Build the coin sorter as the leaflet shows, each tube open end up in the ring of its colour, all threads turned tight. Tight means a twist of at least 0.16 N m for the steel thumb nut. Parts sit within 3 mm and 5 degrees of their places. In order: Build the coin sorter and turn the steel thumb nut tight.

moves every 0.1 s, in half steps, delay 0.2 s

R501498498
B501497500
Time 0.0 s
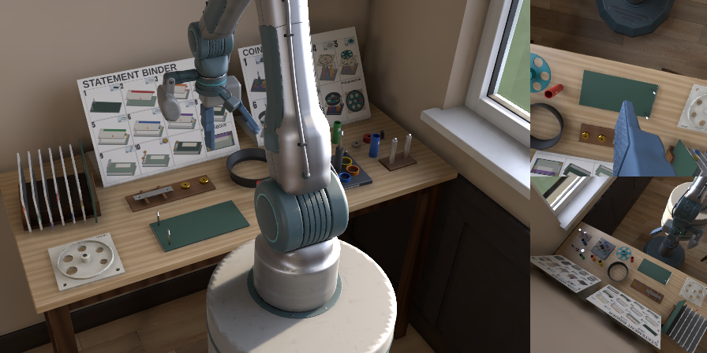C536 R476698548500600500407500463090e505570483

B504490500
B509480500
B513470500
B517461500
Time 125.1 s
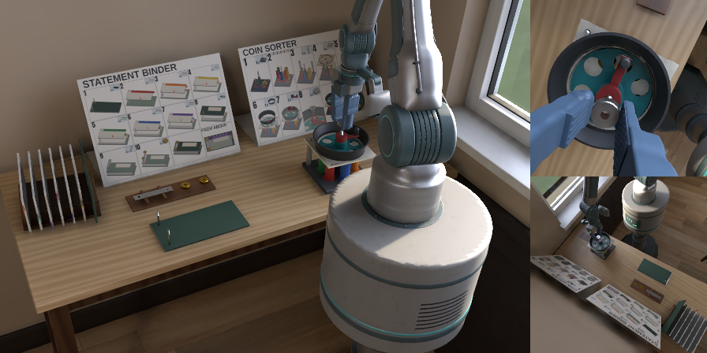C536 R561727618499600500550501413027e569581569

hold
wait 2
R501500498
R501504498501500498500
R500508500
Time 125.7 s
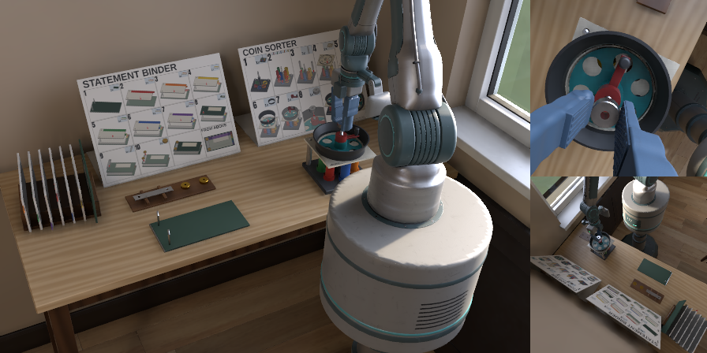C536 R561728618499600500550501413027e569581570

R500510500
R499508497502508501500
R498506496502522501500
R496506495500534500500
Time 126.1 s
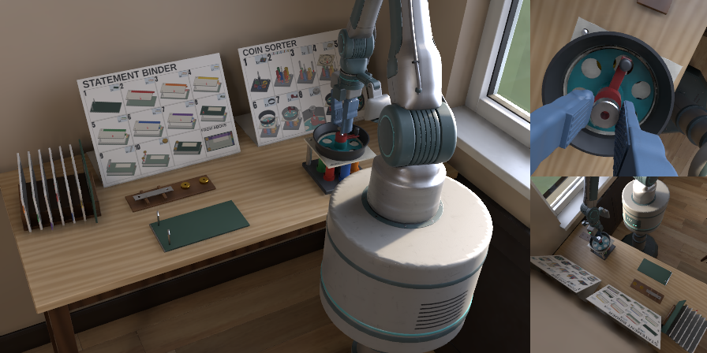C536 R561730618500600501550500413027e569583571

R495506496500536500500
R497506497500528500500
R499506497
hold
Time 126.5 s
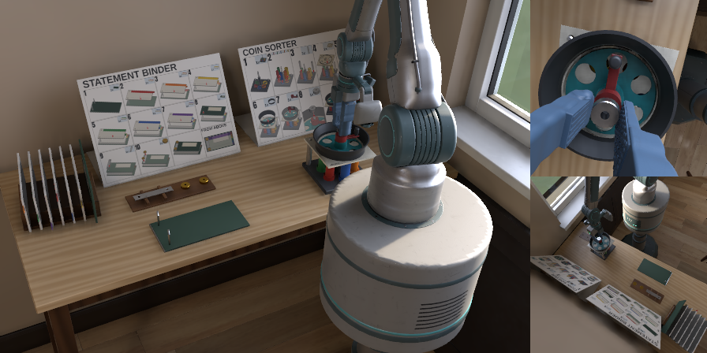C536 R560732618500600501528501404027e568583572

R500502498
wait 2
R497502497500526500500
R495500497500552500500
R492500499500574500500
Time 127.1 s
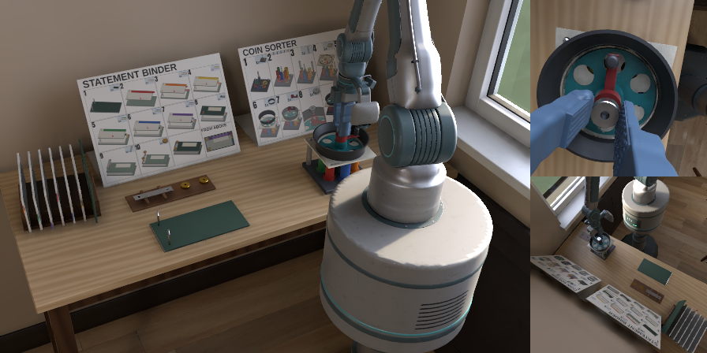C536 R560732618500600501525501403027e568584573

R490500499500590500500
R488500501500600502500
R488500503501604502500
R490500507501608502500
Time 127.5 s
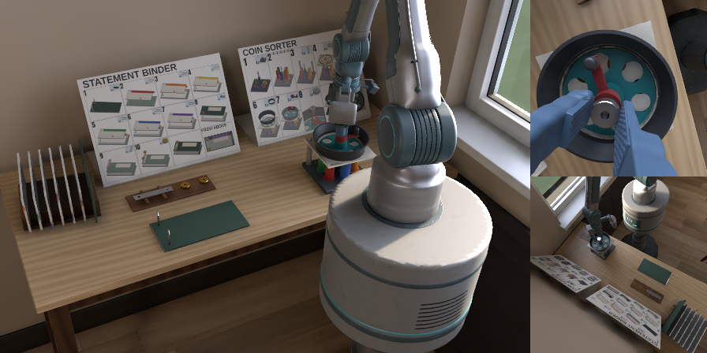C536 R559732618501600500473501404027e566584573

R493500508501608502500
R495500509502608501500
R497500510502608501500
R501500511502608501500
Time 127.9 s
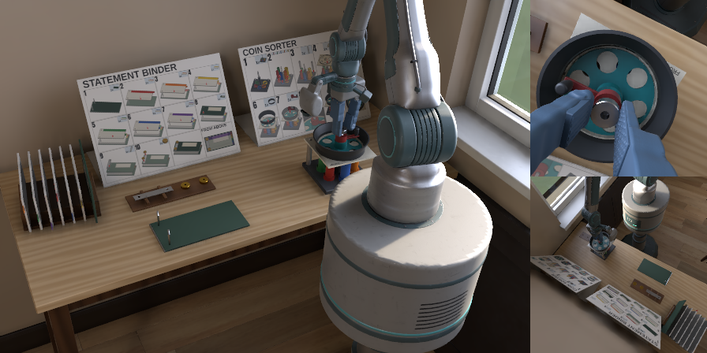C536 R557732619501600500412500453027e566585574

R503500510502608500500
R505500509502608500500
R507500508500608500500
R511500507500608500500
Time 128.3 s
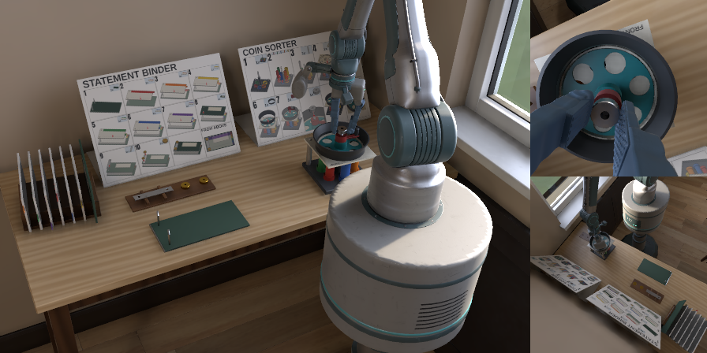C536 R556733622500600499402500522027e566586575

R512500505501608499500
R513500502501608498500
R513500500501608498500
R513500497500608498500
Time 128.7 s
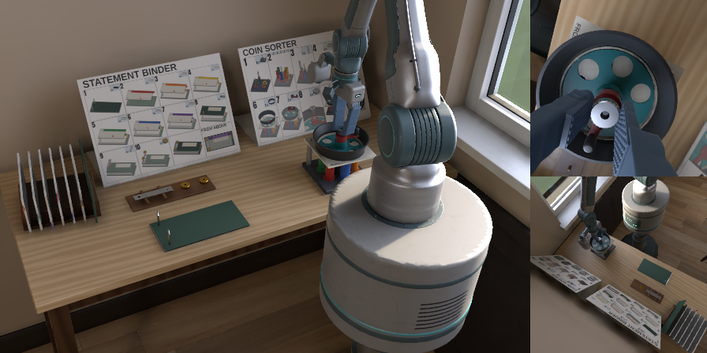C536 R558733624499600499458500591027e567586576

R514500494500608498500
R513500492500608498500
R511500489499604498500
R508500490500586500500
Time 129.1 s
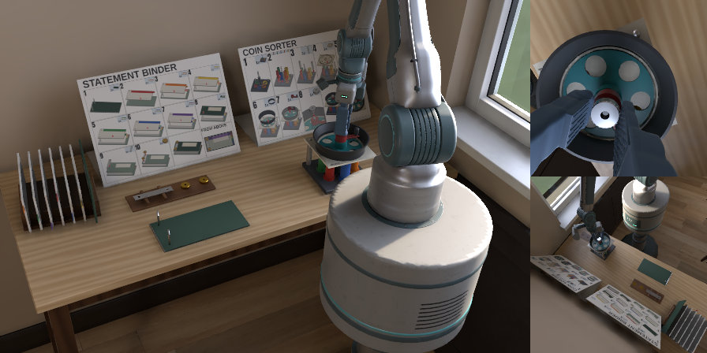C536 R560733624499600500527500596027e569586576

R506500492499564499500
R503500492498536499500
hold
R502500496500502500500
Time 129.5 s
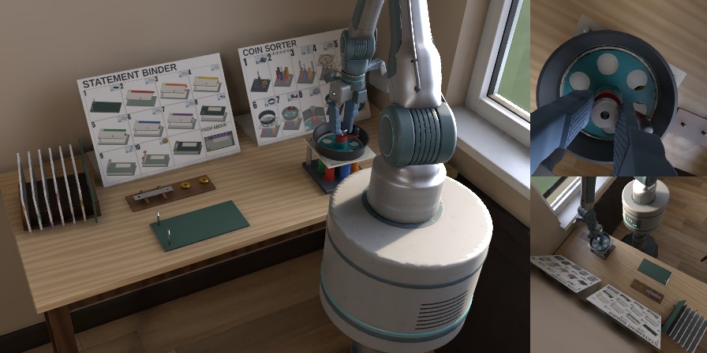C536 R562733623499600501586500552027e569585575

hold
R499498497
hold
hold
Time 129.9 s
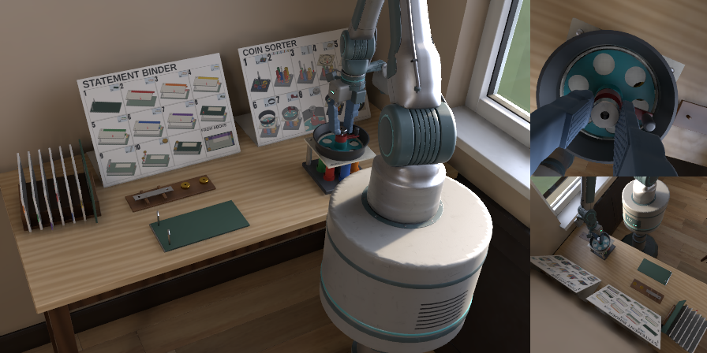C536 R562733622499600501589500546027e569585575

hold
R501498498500500500510
hold
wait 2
R499498497500498500500
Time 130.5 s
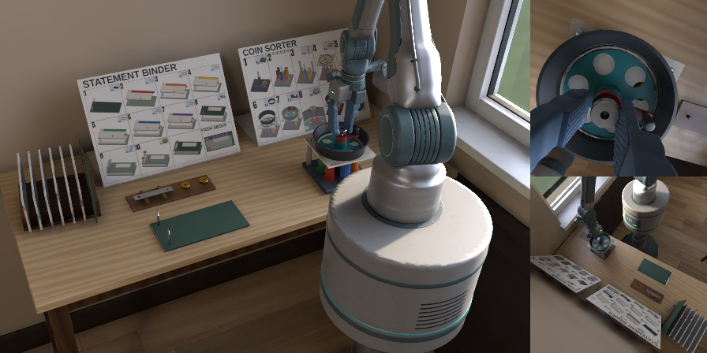C536 R562733623499600501589500546036e569585575

R500498500500478500500
R500500504500452500500
R497502508500426500500
R491502508500408500500
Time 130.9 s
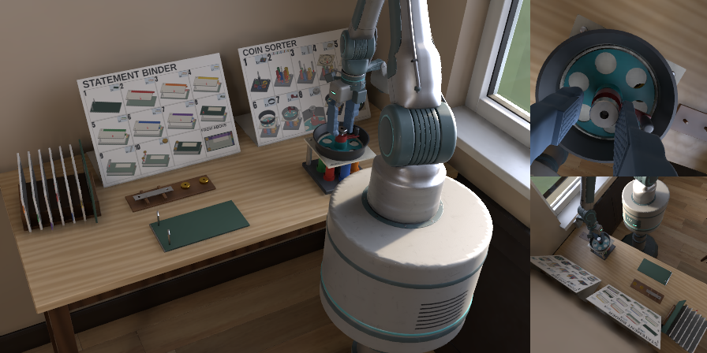C536 R563733623499600501582500557037e569586575

R487500507500396500500
R485500502502388499500
R485500499502386499500
R483500496500386500500
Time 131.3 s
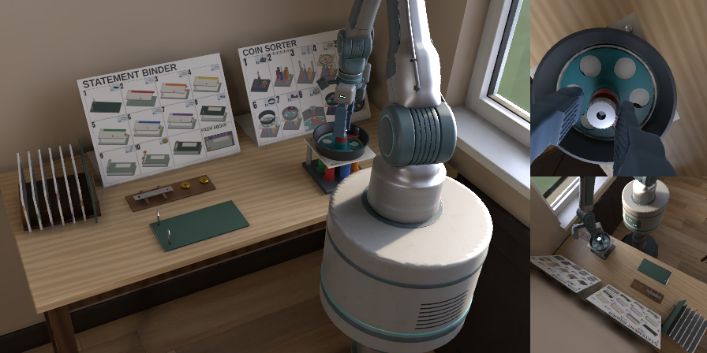C536 R561734625500600500525500597037e568587577

R484500493500386500500
R486498490500386500500
R489496487502386501500
R490498484502386501500
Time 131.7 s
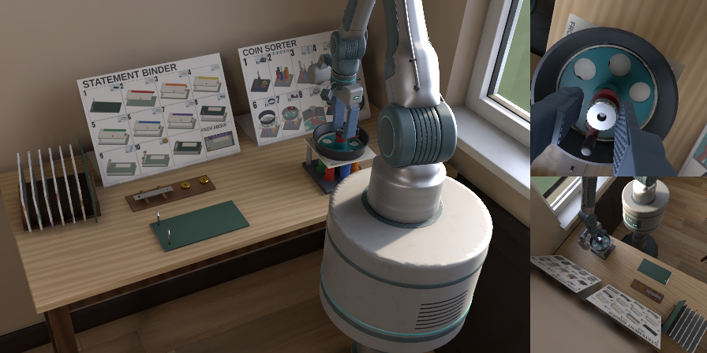C536 R558734624501600500452500588037e566587577

R494498482500386500500
R497498484498386501500
R501498484498386500500
R504498482500386500500
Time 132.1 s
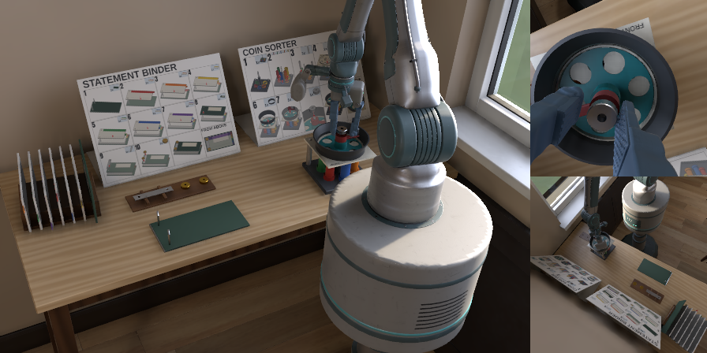C536 R556734621500600501400500510037e565586576

R508496483500386500500
R510498485500386500500
R513498487500386500500
R515498493500386500500
